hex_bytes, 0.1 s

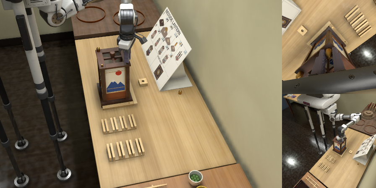R -42 990 1247, 1 100 -1, -28 -1 -96, 17. Base. Camera 1275, 2 70 71, 100 -2 0

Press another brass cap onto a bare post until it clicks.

8007FF822800800800E67800800800
